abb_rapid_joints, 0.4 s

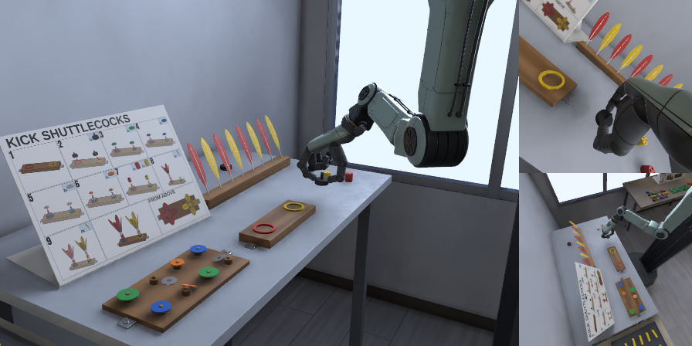R joints 54 -2 101 32 -79 -59, 420 -270 887, 1 -1 -100, 100 9 1, 18, tips 22 30 129, 23 80 131, 8 53 79, -13 49 71. Torso joints 793. Base. Camera -72 964 1344, 46 -83 -31, -87 -49 1
MoveAbsJ [53.9,-1.5,100.6,31.7,-79.0,-59.5], vmax, fine, tool0;
g_MoveTo 17.5;
Set_thumb [22.3,29.9,129.2];
Set_index [22.9,80.4,130.8];
Set_middle [7.8,52.7,79.2];
Set_ring [-13.2,49.2,71.3];
Set_torso [793.0];
Set_base [0.0,0.0,0.0];

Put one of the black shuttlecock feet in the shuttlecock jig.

MoveAbsJ [47.6,-4.1,103.9,34.5,-85.5,-67.2], vmax, fine, tool0;
g_MoveTo 2.8;
Set_thumb [22.6,37.5,126.4];
Set_index [24.9,71.4,126.8];
Set_middle [7.8,53.7,76.2];
Set_ring [-14.2,50.9,67.4];
